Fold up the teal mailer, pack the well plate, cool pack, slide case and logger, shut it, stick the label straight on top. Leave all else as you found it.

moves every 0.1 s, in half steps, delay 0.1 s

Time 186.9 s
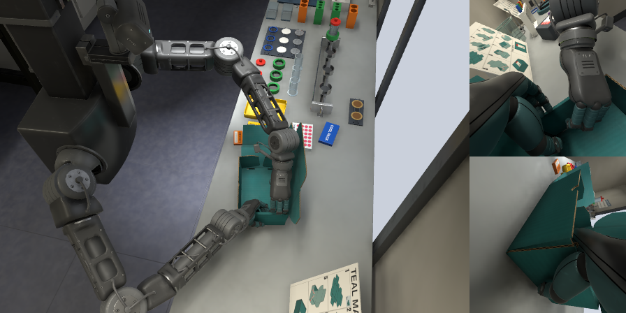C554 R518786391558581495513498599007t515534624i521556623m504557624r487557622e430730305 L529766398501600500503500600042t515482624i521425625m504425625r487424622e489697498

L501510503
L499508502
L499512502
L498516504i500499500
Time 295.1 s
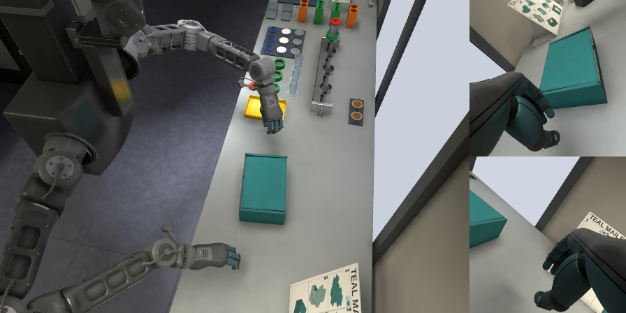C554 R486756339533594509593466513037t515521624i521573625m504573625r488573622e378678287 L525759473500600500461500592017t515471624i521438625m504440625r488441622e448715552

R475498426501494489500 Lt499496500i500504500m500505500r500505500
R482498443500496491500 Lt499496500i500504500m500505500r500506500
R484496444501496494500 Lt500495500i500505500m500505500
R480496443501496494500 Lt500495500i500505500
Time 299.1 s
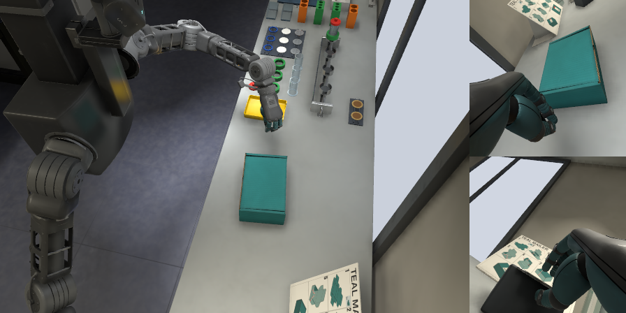C554 R469772269583545532542411516029t515525624i521568625m504568625r488569622e377741316 L525759473500600500461500592000t515458623i522449625m504451625r487449622e448715552

Rt500503500i500495500m500495500r500495500
Rt500503500i500495500m500495500r500495500
Rt500503500i500495500m500495500r500495500
Rt500504500i500495500m500495500r500495500
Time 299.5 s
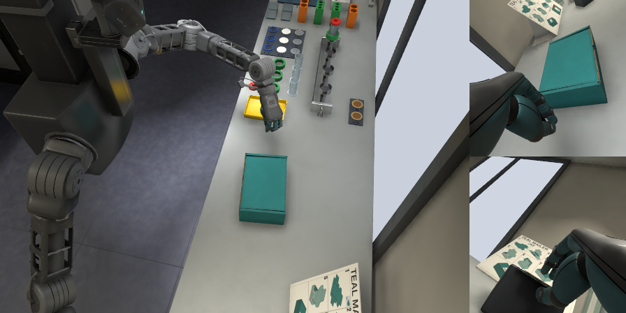C554 R469772269583545532542411516020t515528624i521562625m504562625r488563622e377741316 L525759473500600500461500592000t515458623i521449625m504451625r487449622e448715552

Rt500504500i500495500m500495500r500495500
Rt500498500i500495500m500495500r500495500
Ri500495500m500495500r500495500
Ri500495500m500495500r500495500
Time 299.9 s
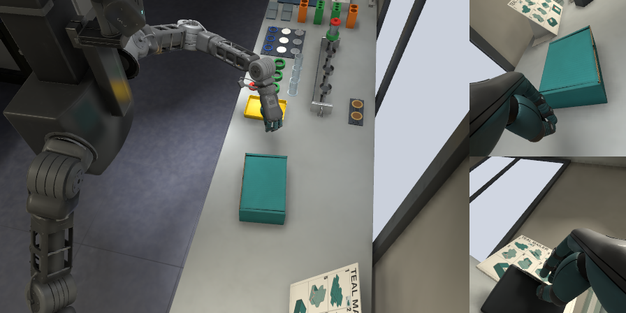C554 R469772269583545532542411516012t515530624i521556626m504556626r488557622e377741316 L525759473500600500461500592000t515458623i521449625m504451625r487449622e448715552

Ri500495500m500495500r500495500
Rt500506499i500498499m500499499
Rt500506501i500497500m500498500
Rm500499500
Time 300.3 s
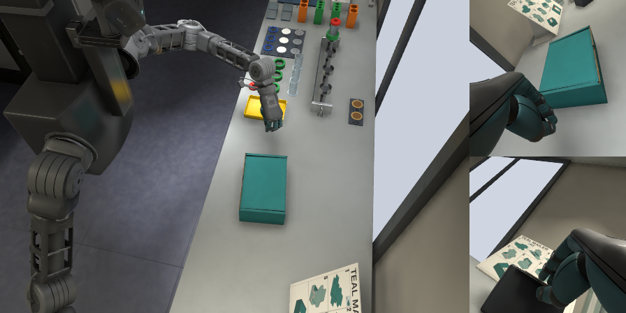C554 R469772269583545532542411516007t515530624i521552625m504552625r488551622e377741316 L525759473500600500461500592000t515458623i521449625m504451625r487449622e448715552

Rt500505500m500500501
Rt500507500m500501500
R500496500t500508499
R500490500
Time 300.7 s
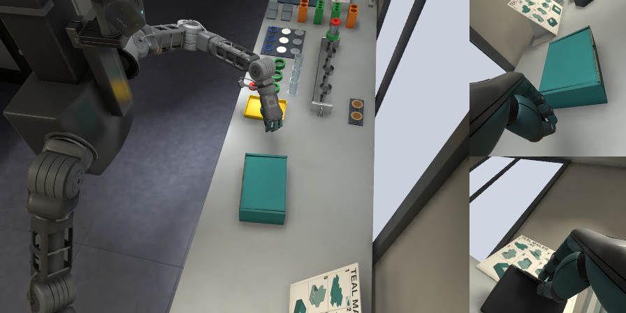C554 R469772269583545532542411516002t515535625i521551626m504552626r488551622e377741316 L525759473500600500461500592000t515458623i521449625m504451625r487449622e448715552

R502486501t500504498i499494498m500497499r500496500
R502484501t501506498i499491497m500496499
R500470500499500502500r500498499
R498452499498500504500t501509498i500494498m500497499r500498499e463480488
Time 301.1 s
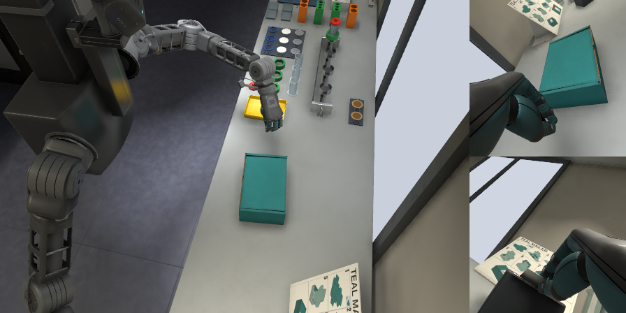C554 R469769269583546532543411516000t515537625i521549625m504550625r488548622e375740316 L526759474500600500461500592000t515458623i521449625m504451625r487449622e448715552

R498436499497500505500m500498499e453470482
R498426499497500505500e449460476
R503422499496500512500t501508497e449450472
R503420499493500519500i499496498
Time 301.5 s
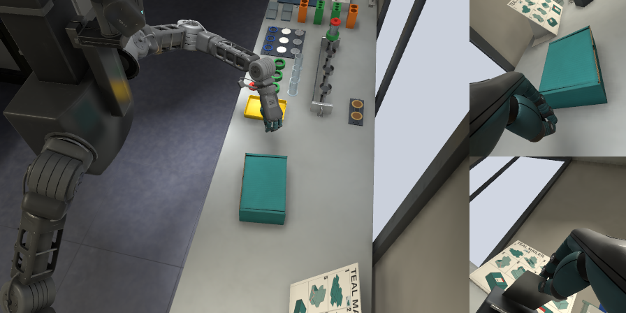C554 R469755269581550531547413518000t515537625i521548625m504550626r487547621e366734313 L525759473500600500461500592000t515458623i521449625m504451625r487449622e448715552

R503418499488500528500 Li500502500
R504416502487500534500
R505438503491500527500e474434471
R504472502i500499500e492474489
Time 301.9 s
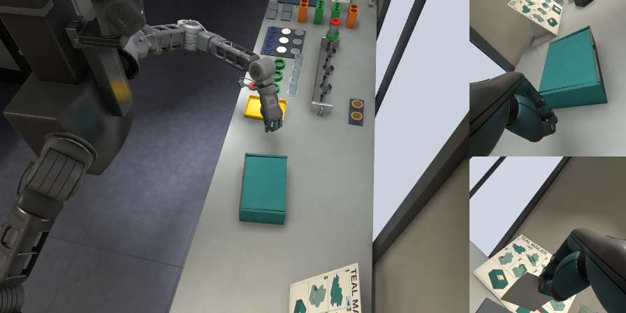C554 R469738269568569526564427525000t515536625i521547624m504550625r487547621e356719305 L525759473500600500461500592000t515458623i522449626m504451625r487449622e448715552

R501496503499500502500e499496497
Re500502500 Li500502499
Ri500496499m501497499
hold
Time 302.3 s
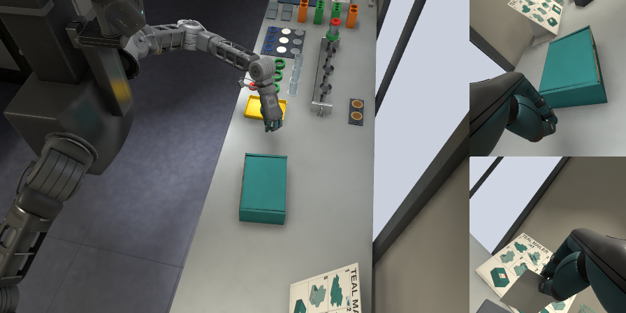C554 R469737269566571525566429525000t515537624i521549625m504550625r487547621e355715304 L525759474500600500461500592000t515458624i522449626m504451625r487449622e448715552

hold
R519502546499504502500
R539502590499508502500e475504518
R546504611499508502500e475502518
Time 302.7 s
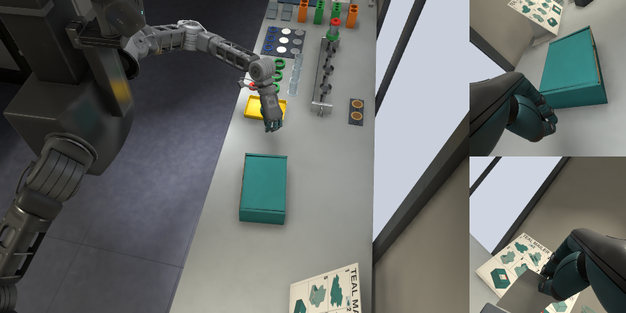C554 R472737275566571524567430524000t515537624i522549625m504550625r487547621e353715304 L525759473500600500461500592000t515458624i522449626m504451625r487449622e448715552

R547504610499508502500e482494509
R546502607498510504500e490484497
R546500607498510504500e498474486 Li499503499
R545500609499508502500e512462472
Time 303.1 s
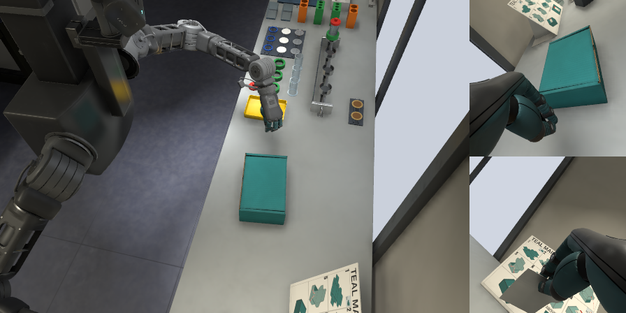C554 R484738301566573518571432520000t515537624i522549625m504550625r487547621e349712305 L525759473500600500461500592000t515458624i522449626m504451625r487449622e448715552

R546502607499508502500e531446457
R547502605499510502500
R547500605499510502500
R546500607499510502500e615394433
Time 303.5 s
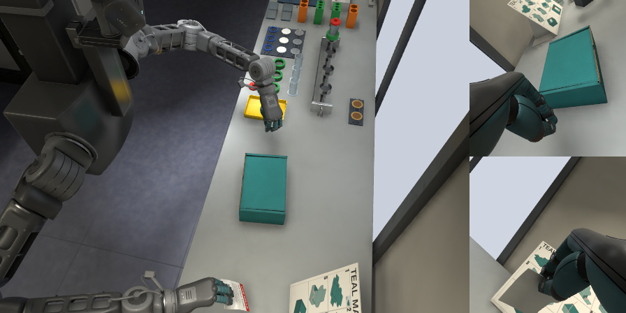C554 R492738321565574514573433516000t515537624i522549625m504550625r487547621e356702297 L525759473500600500461500592000t515458624i521449626m504451625r487449622e448715552

R546502607500510500500e639412448
R544504611501510498500
R542504611500510496500t502507498m500497498e655466488 Le500500500
R537506611498510495500e652494506
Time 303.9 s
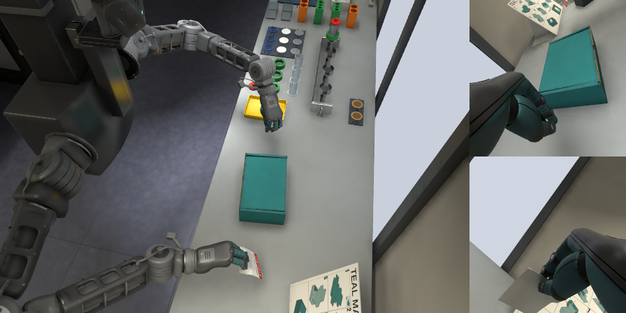C554 R502739344566575509574433510000t515537624i522549625m504550625r487547621e383683286 L525759473500600500461500592000t515458624i521449626m504451625r487449622e448715552

R533510614500510491500e646522519
R529510614499510488500
R527512613500510487500
R525512614500510482500e640546572 Li500502499
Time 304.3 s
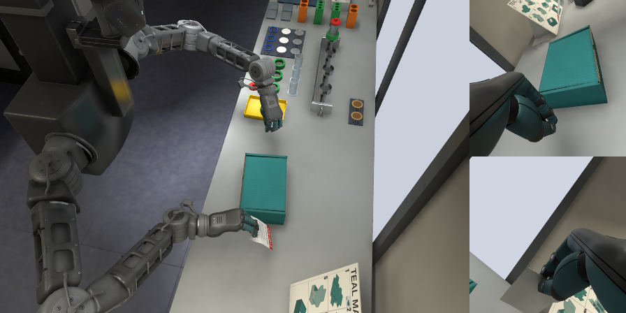C554 R510741368571570504570429505000t516537624i522549625m504549625r487547621e415686290 L525759473500600500461500592000t515458624i521449626m504451625r487449622e448715552

R522514615500510482500e629554589
R518514617501508480500e611560598
R518516617501508480500e595564608
R519516616499510479500e581566618
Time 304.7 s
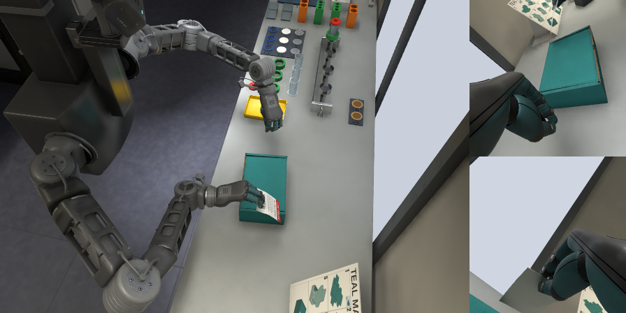C554 R515744392580560499560420500000t516537624i522549625m504549625r487547621e443697307 L525759473500600500461500592000t515458624i522449625m504451625r487449622e448715552

R521514617498510481500e565562623
R521514617500510482500e549558627
R518512608502508483500e535550619
R510510568501504489500e517530576
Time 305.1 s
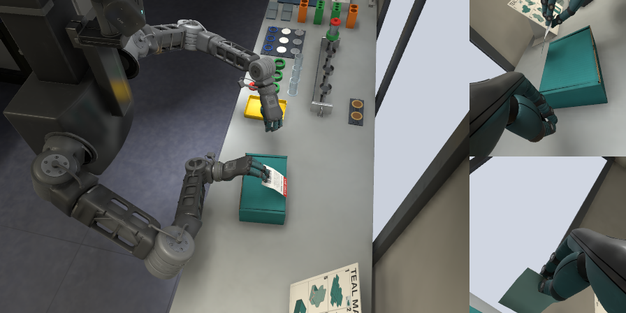C554 R520746416587548492548412496000t516537624i522549625m504549625r487547621e458711333 L525759473500600500461500592000t515458624i522449625m504451625r487449622e448715552

R501502523
hold
hold
R499500502500500500500 Li499503499
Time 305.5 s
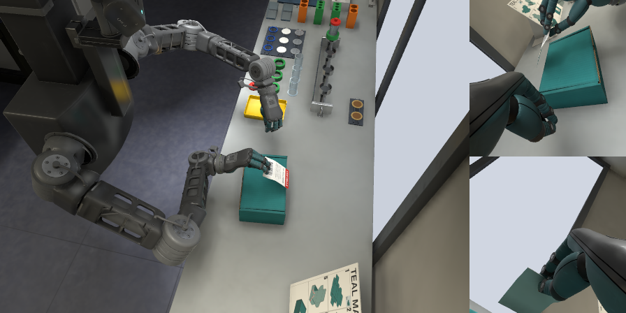C554 R521747421589546491545411496000t516537624i522549625m504549625r487547621e460714342 L525759473500600500461500592000t515458624i522449625m504451625r487449622e448715552

R501500503
R490506502 L502500483500504500500
R472516501 L508498454500510500500
R465522502 L510496433500516500500
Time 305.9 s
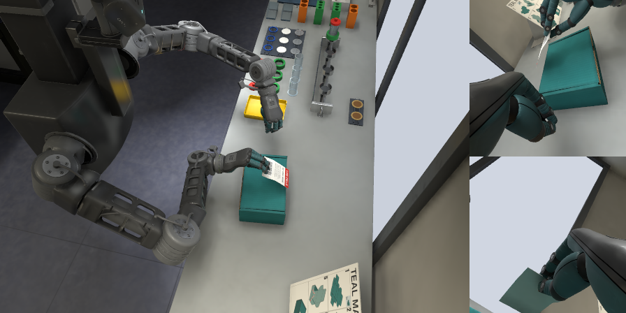C554 R519749422589546491545411495000t516537624i522549625m504549625r487547621e459716343 L526759469500600500464500593000t515458624i521449626m504451625r487449622e451717549

R477524501 L511494427500516500500
R488524501e487524500 L510494429500516500500
R490524502e483528498 L512496429500516500500
R488522501e485524499 L510496429500516500500
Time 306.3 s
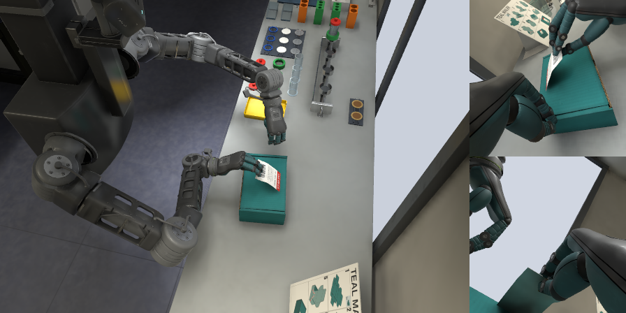C554 R515754423589545491545411496000t516537624i522549625m504549625r487547621e457721343 L528758454500600500476500597000t515458624i521449626m504451625r487449622e460722538

R488520501e490516502 L511496427500516500500
R488522501e490514502 L512496429500516500500
R487522503e488518501 L512498429500514500500
R486520502e485522499 L506504431500512500500
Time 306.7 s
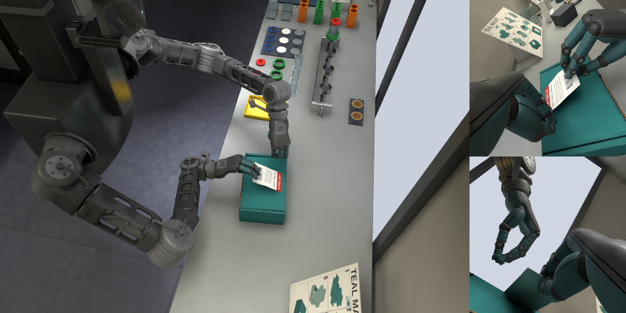C554 R512758423589545491545411496000t516537624i522549625m504549625r487547621e455724344 L530758440499600500486500599000t515458624i521449626m504451625r487449622e466723528

R486520502e481522497 L501514433500510500500
R491516500e485516499 L497524440
R496508500 L495530448499502497500
L497532462
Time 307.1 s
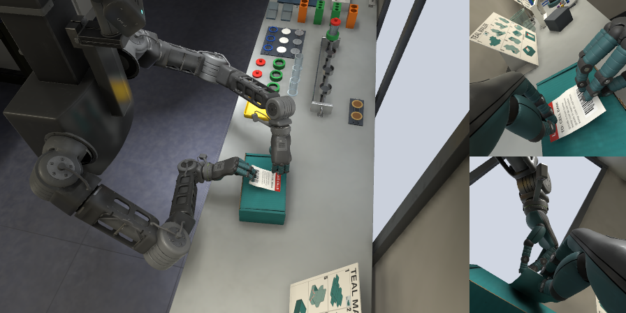C554 R510761423589545491545411496000t516537624i522549625m504549625r487547621e452728344 L530761426499600500492500600000t515458624i521449626m504451625r487449622e472725517

L498532481i500502499
L499530493
L500530500
L500522500
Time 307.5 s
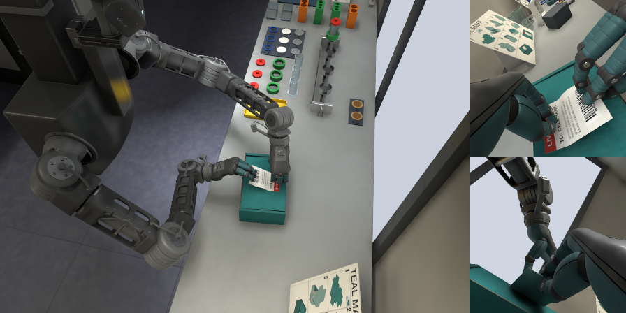C554 R510761423589545491545411496000t516537624i522549625m504549625r487547621e451728344 L530768422500600500492500600000t515458624i522449625m504451625r487449622e471727513

Lt501492497i499505498m500501499
Lt502478490i498513495m500505497
L496516503t504466481i498520490m501509495
Lt506466481i498521489
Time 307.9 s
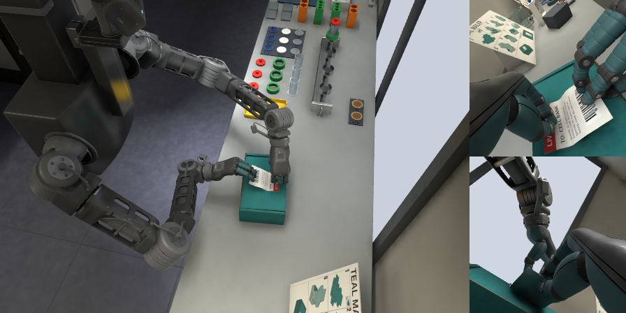C554 R510761423589545491545411496000t516537624i522549625m504549625r487547621e451728344 L530768422500600499492501600000t513456622i520451625m504452624r487449622e471728513

Rt501504499i499498499m500499499 Lt507468482i498520490
Rt500499500i500499500m500499500
Rt500498500i500502500m500502500r500502500
Rt500495500i501504500m500504500r500505500
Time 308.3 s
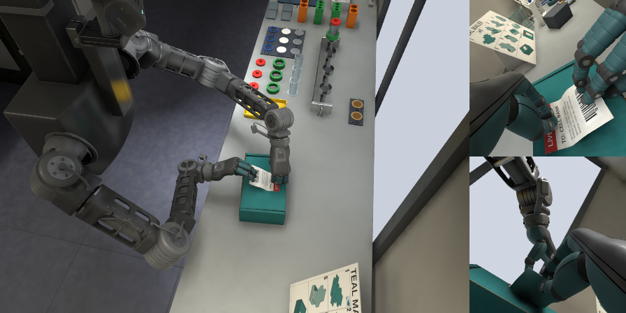C554 R510761423589545491545411496000t515537624i522549625m504550625r487547621e451728344 L530768422501600499492501600000t514455623i522451625m506451624r487449622e471728513

Rt500490500i501515500m500512500r499516500
Rt500488500i500514501m500513501r500516501
Rt500489499i499511500r500511500 Lt505472484i498517491m498508496
Rt500493499i499504500m500505500r501505500 Lt503480490i498512494m498505498
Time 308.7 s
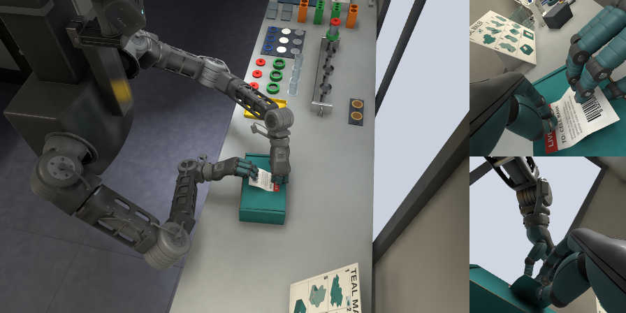C554 R510761423589545491545411496021t515526624i522562626m504561625r487562622e451728344 L530768422501600499492501600000t514455623i522451625m506451624r487449622e471728513

Lt502488494i500507497m498502499
Rt499499500r500501500 Lt502497498i501502499m500499500
Lt501503500i501498501m499497502
Rt499501501 Lt500502500
